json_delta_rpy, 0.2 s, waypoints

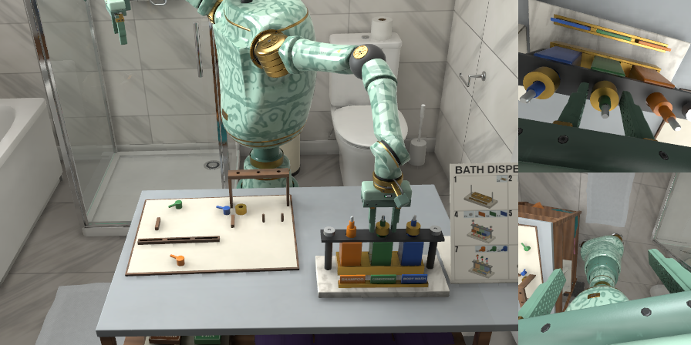R 443 -119 439, 0 0 -100, 0 -100 0, 110. L -3 772 154, 0 0 -100, 92 -38 0, 42. Base. Camera 668 1741 1032, -29 -80 -53, -93 36 -3

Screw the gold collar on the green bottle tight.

{"right": {"position": {"x": 0.0, "y": 0.0, "z": -0.1}}, "left": {"position": {"x": 0.5, "y": -0.7, "z": -0.4}, "rotation": {"roll": 0.0, "pitch": 0.0, "yaw": 4.5}, "grip": 0.25}, "base": {"forward": 0.1, "left": 0.0, "turn_left": 0.0}}
